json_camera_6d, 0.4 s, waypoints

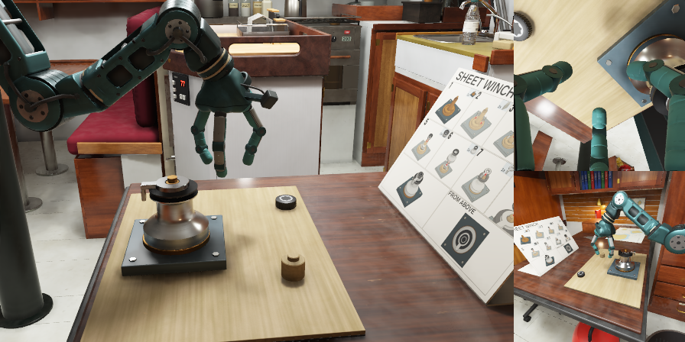R -55 -18 823, 0 94 35, -91 14 -39, 65, tips 0 -41 153, 36 21 152, -35 20 153. Base. Camera 417, -1 -93 -36
{"arm": {"position": [-0.055, -0.018, 0.823], "rotation": [0.413, 0.322, -0.852, -0.911, 0.142, -0.388], "gripper": 0.065, "thumb": [0.000, -0.041, 0.153], "index": [0.036, 0.021, 0.152], "middle": [-0.035, 0.020, 0.153]}, "base": [0.000, 0.000, 0.000]}

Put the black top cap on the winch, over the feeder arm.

{"arm": {"position": [0.056, 0.027, 0.931], "rotation": [0.448, 0.314, -0.837, -0.894, 0.163, -0.417], "gripper": 0.065, "thumb": [0.000, -0.040, 0.152], "index": [0.035, 0.020, 0.152], "middle": [-0.035, 0.021, 0.153]}, "base": [0.000, 0.000, 0.000]}
